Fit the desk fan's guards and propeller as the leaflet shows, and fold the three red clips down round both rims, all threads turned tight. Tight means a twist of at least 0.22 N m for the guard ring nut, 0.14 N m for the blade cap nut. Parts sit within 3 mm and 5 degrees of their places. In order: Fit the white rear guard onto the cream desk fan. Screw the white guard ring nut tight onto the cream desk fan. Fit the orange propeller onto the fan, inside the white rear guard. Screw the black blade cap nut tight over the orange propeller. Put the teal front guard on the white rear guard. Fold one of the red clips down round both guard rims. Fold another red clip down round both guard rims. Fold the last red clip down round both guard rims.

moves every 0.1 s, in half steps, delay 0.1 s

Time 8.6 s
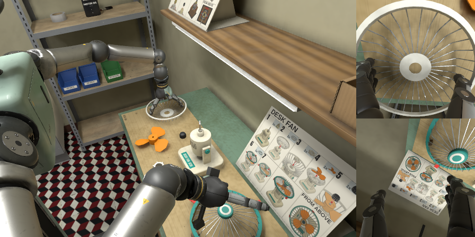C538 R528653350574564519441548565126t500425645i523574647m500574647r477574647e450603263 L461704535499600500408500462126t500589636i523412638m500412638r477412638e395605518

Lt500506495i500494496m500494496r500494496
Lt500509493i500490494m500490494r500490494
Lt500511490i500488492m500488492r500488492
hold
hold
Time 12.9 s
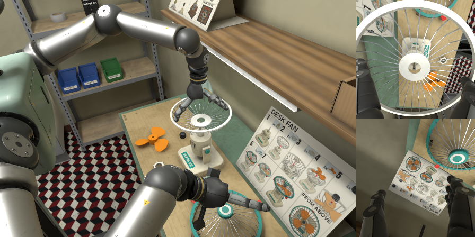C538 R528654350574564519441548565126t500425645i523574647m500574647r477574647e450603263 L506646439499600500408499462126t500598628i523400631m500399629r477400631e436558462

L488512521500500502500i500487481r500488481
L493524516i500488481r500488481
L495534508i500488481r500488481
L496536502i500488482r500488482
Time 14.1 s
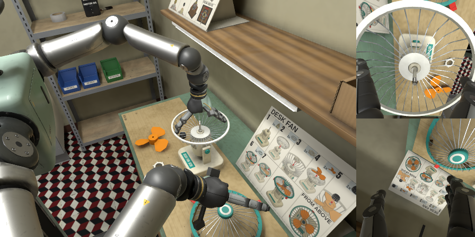C538 R528654350574564519441548565126t500425645i523574647m500574647r477574647e450603263 L505664442498600500408498462126t500598628i523400631m500399629r477399631e438567465

L496516502i500487481r500488481
Li500487481r500488481
L496502502t500521478i500487481r500488481
Li500488481r500488481
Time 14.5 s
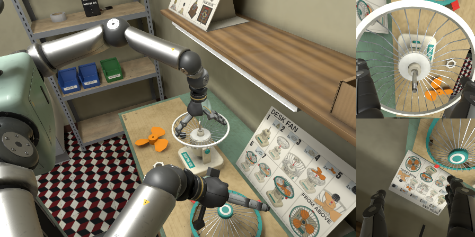C538 R528653350574564519441548565126t500425645i523574647m500574647r477574647e450603263 L505666442498600500408498462126t500598628i523400631m500399629r477399631e438569466

Li500488481r500488481
R494500506496496500500t500502500i500498500m500498500r500498500 Lt500511491i500495492m500503502r500495492
R478504522482486503500t500505500i500495500m500495500r500495500 Lt500502500i500503500m500506504r500503500
R465506540472476504500t500508500i500492500m500492500r500492500 Lt500497504i500508503r500508503
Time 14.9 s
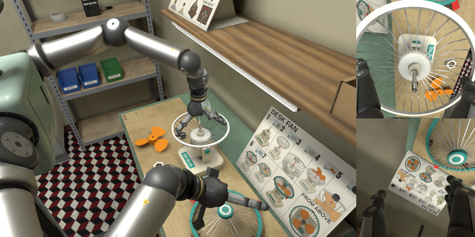C538 R527654351574565519440550562126t500426645i523572647m500572647r477572647e450604263 L505666442499600500408499462126t500598628i523400632m500400630r477400631e438569466

R467504538470474502500t500510500i500490500m500490500r500490500 Lt500499502i500509504m500506503r500509504
R472504528474476502500t500510500i500490500m500490500r500490500 Lt500496504i500501500m500505503r500501500
R472504524476478504500t500508500i500490500m500490500r500490500 Lt500495504i500502501m500505503r500502501
R472502522478480502500t500507499i500489499m500489499r500489499 Lt500493505i500503502m500502502r500503502
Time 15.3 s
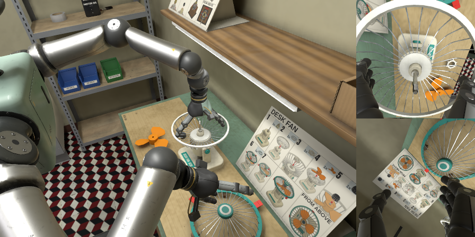C538 R521656358568570519429559538105t500437646i523560647m500560647r477560647e457611271 L505667442498600500408498462126t500596631i523407635m500407635r477407634e438570466

R474502526478480502500t500506499i500489499m500489499r500489499e540492535 Lt500483509i500510505m500508504r500510505
R474504528476476504500t500506500i500489500m500489500r500489500e546456529 Lt500499501i500501500m500501500r500501500
R472504528472470504500t500507499i500494500m500494500r500494500e546434529 Lr500499499
R468506528470468504500t500508499i500494500m500494500r500494500e546428529
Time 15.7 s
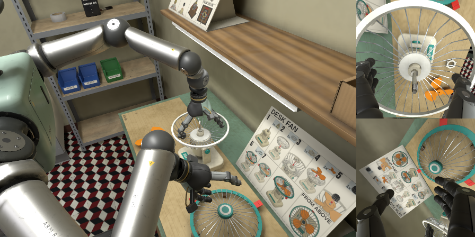C538 R515657363564575517423562513086t500444645i523547646m500547646r477547646e465609278 L505667442498600500408498462126t500588637i523412637m500412637r477412637e438570465

R468506530469466506500t500510500i500495500m500495500r500495500e543434537 Li500498499
R464506531465460508500t500510500e543434547 L496490500
R451510539457444509500t500504500i500496500m500496500r500496500e542434557 L496470500
R442514548449428510500t500498500i500499500m500499500r500499500e545430571 L496450504500502498500
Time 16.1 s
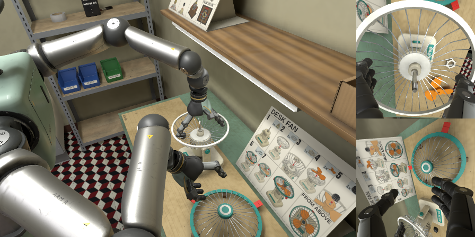C538 R509658369558580515422560481072t500453645i523542646m500542646r477542646e475594287 L505666442498600500408498462126t500592635i523409635m500410636r477410636e438569465

R438514550447420512500t500499500e540420579 L489440511502508496500
R438514550451418512500t500504500e530406582 L478440526505516492500
R438514548455416515500t500512500i500494500m500494500r500494500e520404584 L464446554509528487500
R439514546457414515500t500501500i500500501m500500501r500500501e516436579 L448458580513540483500
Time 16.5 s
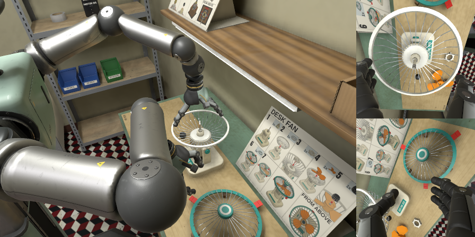C538 R495663379541591511453532418068t500455645i523541646m500541646r477541646e483576304 L503654446503600503405503470126t500592634i523409635m500410636r477410636e435560470

R441514546463412515500t500501500i500501500m500501500r500501500e513472569 L439468594518550479500
R439520546467410518500e511494563 L435482598524556478500e419454590
R439520546473408518500e511502563 L437488596530558478500e416462578
R434524549476406520500e511506567 L437492598534560480500e414480580
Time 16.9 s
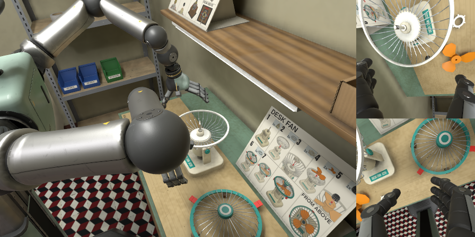C538 R482667389523597506514503401065t500458645i523541647m500541647r477541647e486567320 L490648467521597513403520510126t500592634i523409635m500410636r477410636e418549490

R432528553480408521500 L435496598537560483500e413518594
R430530559485412519500 L437500600541560483500e407540595
R423538571491424517500 L438504602545556485500e401554589
R420548580495442516500 L438506602549554488500e387572586
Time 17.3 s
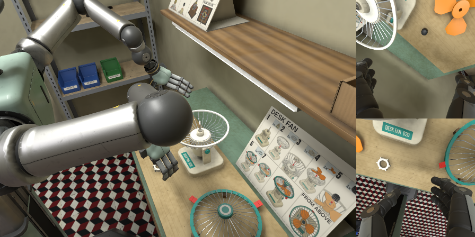C538 R467673401506600501573497432066t500458645i523541647m500541647r477541647e487568337 L477647488543587525421522558126t500592634i523409635m500410636r477410636e398550510

R431554587497470508500 L439508600549548490500e374590579
R451558591 L441510598547542489500e359596564
R477564591502500500500e480566589 L445514594543536491500e350592543
R502564582e479566567 L452516585538528495500e360586522
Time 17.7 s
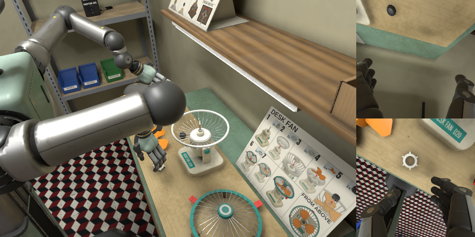C538 R454686421500600499585500448066t500458645i523541647m500541647r477541647e484577361 L464649510560573535448502586126t500592634i523409635m500410636r477410636e369568527

R518552557 L465516562528518498500
R522538532 L479514541518512497500
R515520511 L491506517510506499500
hold
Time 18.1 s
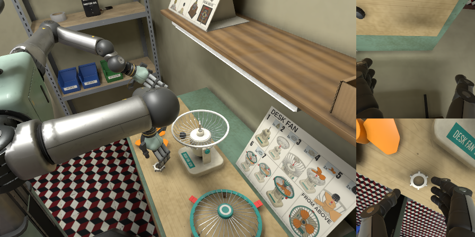C538 R457696432500600499585500448066t500458645i523541647m500541647r477541647e480588372 L458653522565565538459488590126t500592634i523409635m500410636r477410636e345582529

L498496496
L498498498
hold
hold
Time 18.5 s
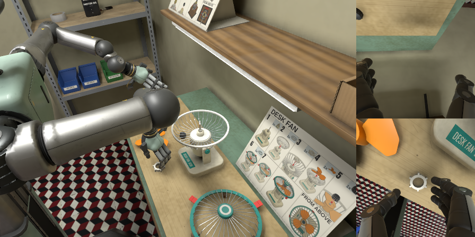C538 R457697433500600500585500448066t500458645i523541647m500541647r477541647e480588373 L458653523566565539460486590126t500592634i523409635m500410636r477410636e344582529

hold
R500498496
hold
hold
R498500496
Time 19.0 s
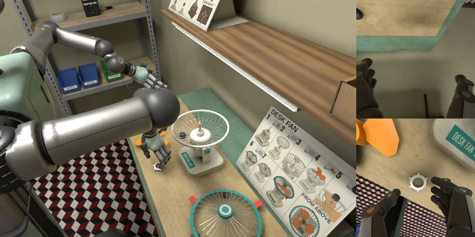C538 R457697433500600500585500448066t500458645i523541647m500541647r477541647e480588372 L458653523566565539459486590126t500592634i523409635m500410636r477410636e344582529

R504510496
R510524495
R508532495
R504534496500502500500
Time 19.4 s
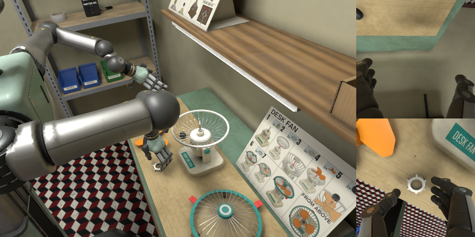C538 R459700432500600500585500448066t500458645i523541647m500541647r477541647e480590372 L458653523566565539460486590126t500592634i523409635m500410636r477410636e344582529

R502530498
R500524498
R498514498
hold
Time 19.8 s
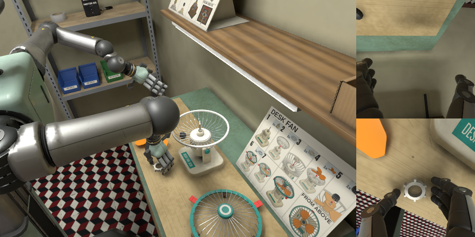C538 R459707432500600500585500447066t500458645i523541647m500541647r477541647e479594373 L458653523566565539460486590126t500592634i523409635m500410636r477410636e344582529

hold
Rt500502500i500498500m500498500r500498500
Rt500505500i500495500m500495500r500495500
Rt500508500i500491500m500491500r500491500
Rt500511500i500489500m500489500r500489500
Rt500512500i500489500m500488500r500488500
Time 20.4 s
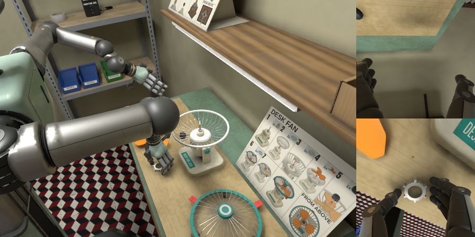C538 R459707432500600500585500447058t500461645i523537647m500537647r477537647e479595373 L458653523566565539460486590126t500592634i523409635m500410636r477410636e344582529

Rt500505500i500497500m500497500r500497500
Rt500510498i500495499m500495499r500495499
Rt500521493i500490497m500489497r500490497
Rt500532486i500483495m500481494r500484495
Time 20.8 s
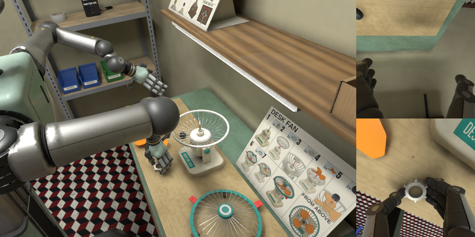C538 R459707432500600500585500447042t500470645i523528646m500530647r477528646e479595373 L458653523566565539460486590126t500592634i523409635m500410636r477410636e344582529

Rt500530487m500478494r500484496
R498494496i500489497m500475493r500482495
R494472494t500522492i500492498m500478494r500487497
R487446491500498500500t500520493r500497500
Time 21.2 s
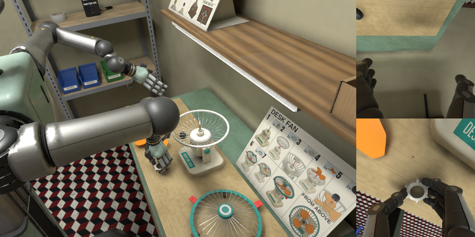C538 R459707432500600500585500447038t500475643i523521645m500531647r477520644e479594373 L458653523566565539460486590126t500592634i523409635m500410636r477410636e344582529

R469424482500496500500t500518494r500503501
R452408472500496500500r500503501
R452398468500494500500
R462392469500494500500t500521493i500490498m500476494r500502501
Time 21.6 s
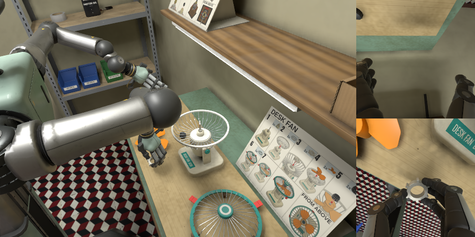C538 R453691429500600500586500449039t500475643i523522645m500532647r477517644e481585370 L458653523566565539460486590126t500592634i523409635m500410636r477410636e344582529

R484390475498494500500t500523492i500489497m500475493r500500501e495408482
R509388485498492500500t500523491m500474492e490396477
R538394499500492502500t500522492e490416469
R562404508500492502500t500520493m500475493r500501500e490432467
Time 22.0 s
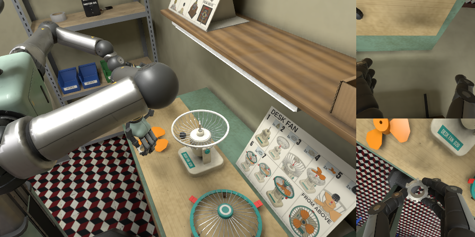C538 R450667424501600500588499453039t500475644i523522645m500532647r477517645e481566364 L458653523566565539460486590126t500592634i523409635m500410636r477410636e344582529

R581418516498492500500i500490497r500502500e481430481
R593432523500492500500t500519493m500476493e476438494
R598446527500494500500t500518494r500503501
R602458531500494500500
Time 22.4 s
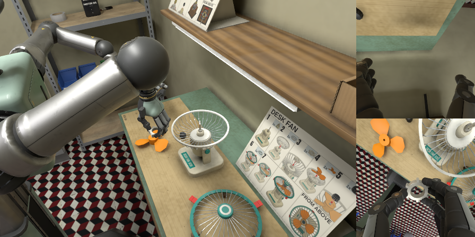C538 R464651427500600500591500457039t500475644i523522645m500532647r477517644e477551359 L458653523565565539460486590126t500592634i523409635m500410636r477410636e344582529

R608470532500494500500
R610480532500494498500
R606496534500494498500
R598512531500494498500
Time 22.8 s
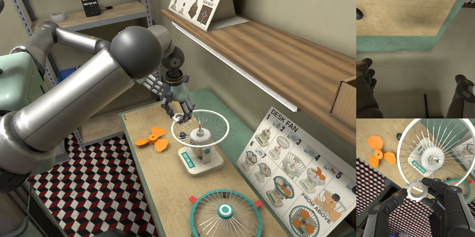C538 R490642436499600500593500462039t500475644i523522645m500532647r477518645e474549365 L458653523565565539459486590126t500592634i523409635m500410636r477410636e344582529

R571526521
R541534511502498498500
R516524503
hold
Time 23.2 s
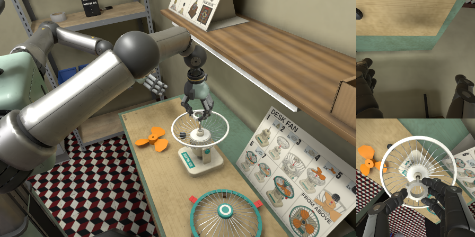C538 R506647442499600500594500465039t500475644i523522645m500532647r477518645e472556376 L458653523565565539460486590126t500592634i523409635m500410636r477410636e344582529

R498498496
hold
R498502498
R496516496
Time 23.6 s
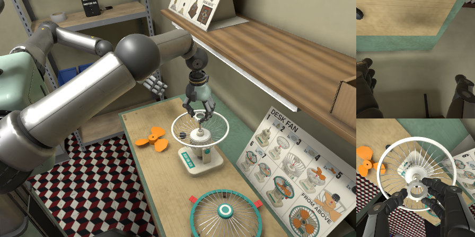C538 R506648442500600500594500465039t500475644i523522645m500532647r477518645e472556376 L458653523566565539460486590126t500592634i523409635m500410636r477410636e344582529

R494530496r500504502
R494536494
R496538494
R496538496
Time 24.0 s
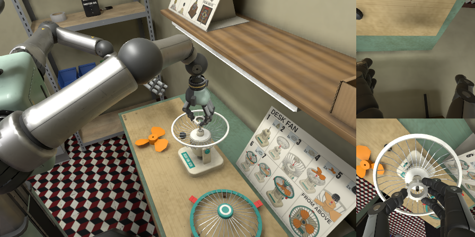C538 R506653442500600500594500465039t500475644i523522645m500532647r477518645e473559376 L458653523566565539460486590126t500592634i523409635m500410636r477410636e344582529

R496536498t500517495
R498530496r500504501
R498524496
R498518498
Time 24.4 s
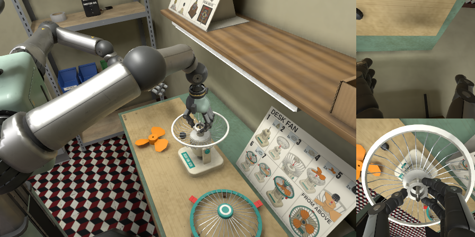C538 R506662441500600500594500465039t500475644i523522645m500532647r477518645e474564377 L458653523566565539460486590126t500592634i523409635m500410636r477410636e344582529

R498512498t500516495i500491497m500477493r500505501
R498510496
R496510498t500515495
Rr500505502
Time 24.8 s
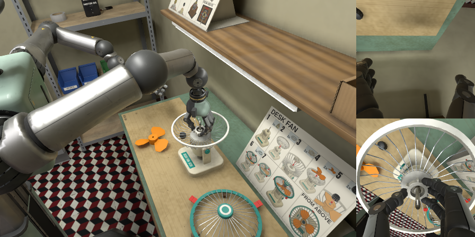C538 R506665441500600500594500465039t500475644i523522645m500532647r477518645e475566377 L458653523566565539460486590126t500592634i523409635m500410636r477410636e344582529

Rr500506502
R498504498
hold
R496504498500504500500
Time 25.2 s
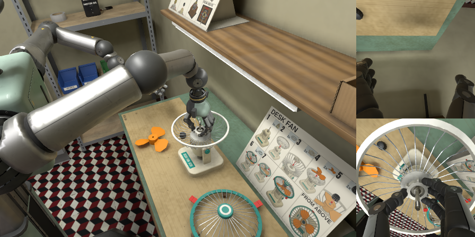C538 R506666441501600500594499465039t500475644i523522645m500532647r477518645e475566377 L458653523566565539460486590126t500592634i523409635m500410636r477410636e344582529

R498504498500526502500
R498504500502554502500
R498504500502580502500
R500504500500598502500
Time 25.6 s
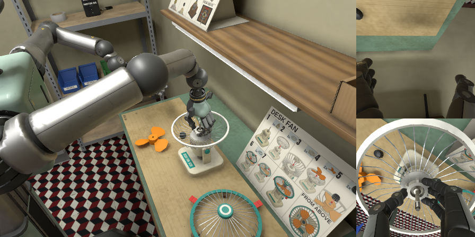C538 R506666442501600500580499441039t500475644i523522645m500532647r477518645e475568377 L458653523566565539460486590126t500592634i523409635m500410636r477410636e344582529

R500504500500606502500
R500504500500606502500e502522504
R502504498500608502500
R502504498500610500500e497512508
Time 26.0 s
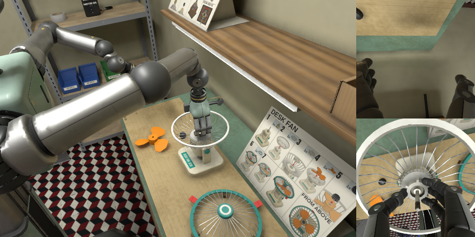C538 R506666442500600499515500401039t500475644i523522645m500532647r477518645e476573377 L458653523566565539460486590126t500592634i523409635m500410636r477410636e344582529

R502504496500608500500e498502504
R502502496500606500500e498502504
R502502496500608500500e500506502
R502502494500608500500e500506502
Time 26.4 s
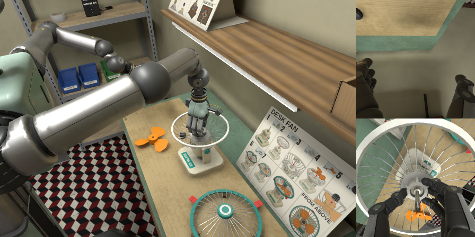C538 R507666442500600499439499421039t500474644i523521645m500531647r477518645e476573378 L458653523566565539460486590126t500592634i523409635m500410636r477410636e344582529

R500502494500606500500e500502500
R500500494500608500500e500502500
R500500494500608500500e502506498
R501500492500608500500e502506498
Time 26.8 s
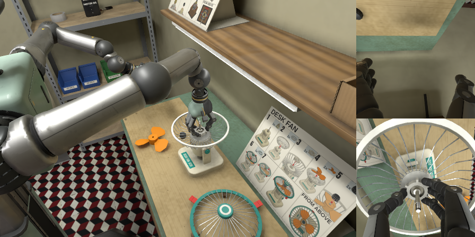C538 R507666442499600500401499488039t500474644i523521645m500531647r477518645e476573377 L458653523566565539460486590126t500592634i523409635m500410636r477410636e344582529

R499500492500608500500e500502502
R499500492498608500500e500502500
R496500494498606500500e498504506
R496500494498606500500e498502504
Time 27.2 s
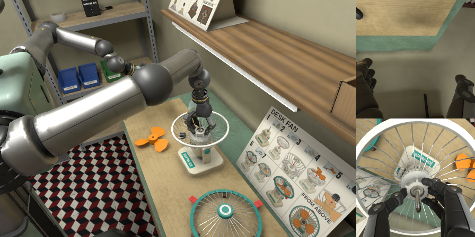C538 R508666441500600500423500564039t500474644i523521645m500531647r477519645e477574376 L458653523566565539460486590126t500592634i523409635m500410636r477410636e344582529

R496500494498606502500t500517494m500477492r500507502e498500504
R494500494500608502500e500502502
R494500496498608502500e498502504
R494498496498608502500e498506506
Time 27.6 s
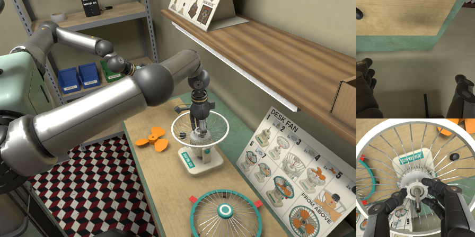C538 R507666441500600501492499600039t500474644i523521645m500531646r477519645e477573375 L458653523566565539460486590126t500592634i523409635m500410636r477410636e344582529

R494498498498608502500t500518494i500491497r500506503e498506506
R494498498498608502500m500476493e495500508
R494498498498606502500r500504502e495500508
R496498498500604502500r500502501
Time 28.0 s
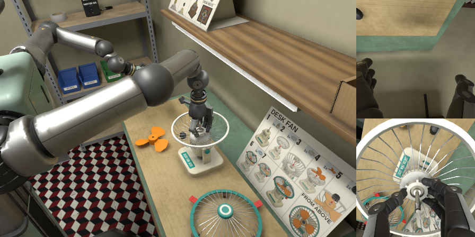C538 R506667441500600500559500581039t500474644i523521645m500531646r477520646e477573375 L458653523565565539460486590126t500592634i523409635m500410636r477410636e344582529

R496498498500590502500e500516506
R496498498500568500500
R496498498498538500500t500517495m500478493r500504501
R498498498500514502500
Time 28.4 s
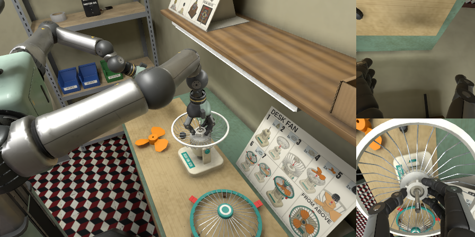C538 R506667441500600500597500525039t500474645i523521645m500531646r477520646e478575375 L458653523566565539460486590126t500592634i523409635m500410636r477410636e344582529

hold
Rt500516495i500492498
Rt500512497i500494499m500484496r500503501
Rt500504499i500498499m500494499r500501500
Rt500499500i500500499m500501500
Ri500501500
Rt500499500r500502500
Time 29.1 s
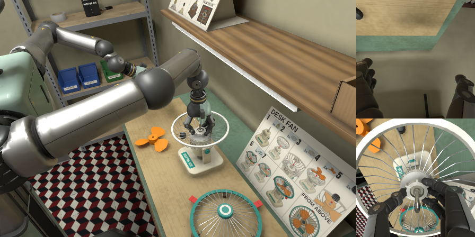C538 R506667441500600500598500522043t500472645i523522645m500533646r477520646e478576375 L458653523566565539460486590126t500592634i523409635m500410636r477410636e344582529

Ri500501500m500501500r500503500
Rt500497500i500503500m500502500r500505501
Rt500493500i500509501m500507500r500512501
Rt500489500i500515501m500510500r500520500
R498498496t500489500i500520501m500511500r500525499
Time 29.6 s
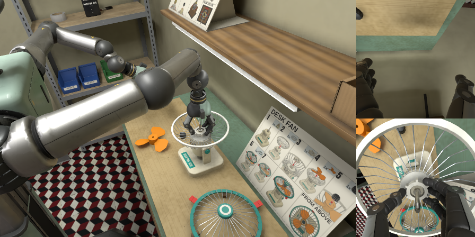C538 R506667441499600500598501522048t500469645i523525645m500535646r477523646e478576375 L458653523566565539460486590126t500592634i523409635m500410636r477410636e344582529

Ri500516500m500506500r500521498
Ri500505500m500502500r500505500
R498498496500496498500i500499500m500499500r500496501
R498496496500474498500i500497501m500498500
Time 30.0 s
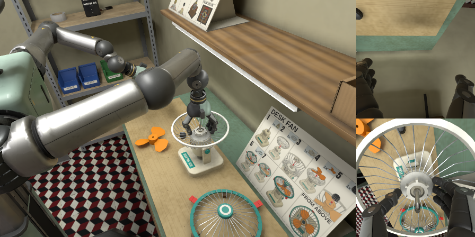C538 R506667441499600500598501522067t500460645i523543646m500544646r477546645e478576375 L458653523565565539460486590126t500592634i523409635m500410636r477410636e344582529

R498496496500446500500m500497501
R498498494500420500500m500497500r500498500
R500500494502404498500i500499500m500497500e494478506
R500498494502398498500
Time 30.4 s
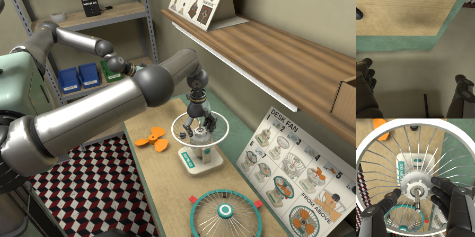C538 R506666441500600500587500548066t500459645i523541647m500542647r477541647e477574375 L458653523566565539460486590126t500592634i523409635m500410636r477410636e344582529

R500498494500396500500
R500498496500396500500
R500498498502396498500e487476513
R500498498502396498500e489482511
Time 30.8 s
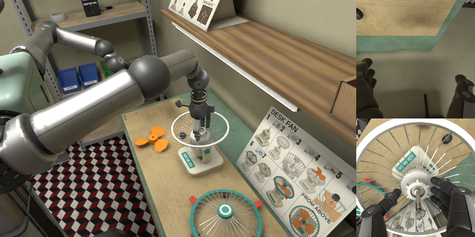C538 R507666440500600500519500598064t500459645i523540647m500540647r477540646e476568376 L458653523566565539460486590126t500592634i523409635m500410636r477410636e344582529

R502498496502394500500e493498512
R502498498500396500500e495508512
R500500500500394498500e495508512
R500500500502394498500e497508510
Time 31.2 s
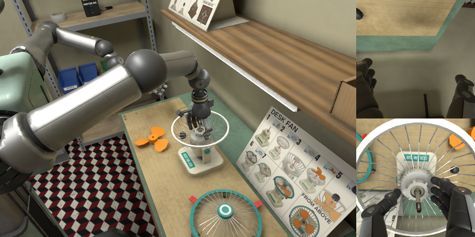C538 R507666441500600500444500583064t500459645i523540647m500540647r477540646e474566377 L458653523566565539460486590126t500592634i523409635m500410636r477410636e344582529

R498498500502394500500e498506506
R498498500502396500500e495506512
R498498500500396498500e495508512
R498498500502394498500e495504510
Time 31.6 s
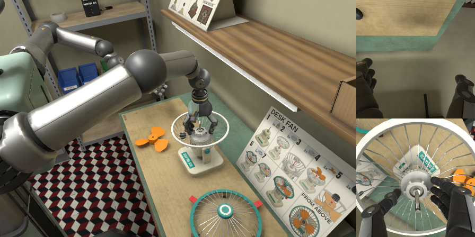C538 R507666441499600500402499518064t500459645i523540647m500540647r477540646e474566378 L458653523566565539460486590126t500592634i523409635m500410636r477410636e344582529

R498498500502396498500e495502510
R496498498502394498500e497506508
R496498500502396498500e497506508
R496500498500394498500e498506506
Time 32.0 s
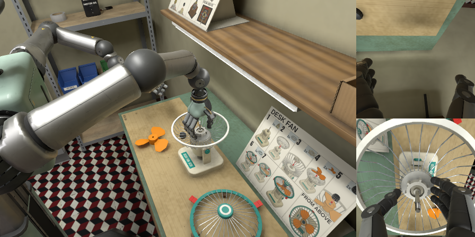C538 R507666442500600500418500442064t500459645i523540647m500540647r477540646e474566378 L458653523566565539460486590126t500592634i523409635m500410636r477410636e344582529

R494498498500396498500e495500508
R494498498502394500500e497504508
R494498498502394500500e498502506
R494498496502394500500e498500504
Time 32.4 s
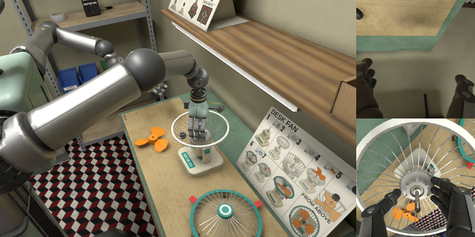C538 R507666442500600500484500401064t500459645i523540647m500540647r477540646e474566379 L458653523566565539460486590126t500592634i523409635m500410636r477410636e344582529

R494498494502398498500e500502502
R496498494502412498500
R498498496500434498500e500506502
R498498496500462500500
